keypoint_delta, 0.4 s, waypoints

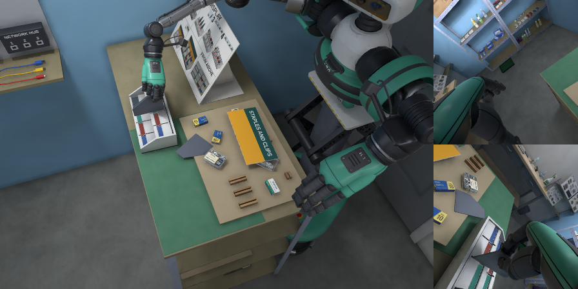R -187 921 835, -22 97 -12, 25 -6 -97, 0, tips 15 39 124, 23 51 125, 7 53 125, -10 43 56, -22 41 51. L 228 615 325, 0 100 0, 94 0 34, 96, tips 15 12 123, 21 -106 124, 4 -106 125, -13 -107 122, -28 -104 102. Base. Camera 1926, 2 82 57, 100 -3 0

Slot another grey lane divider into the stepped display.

R502504503497499495497498495t502514495i499492497m499494497r500500500l501499501 L500501500501499500500500500 B500500500
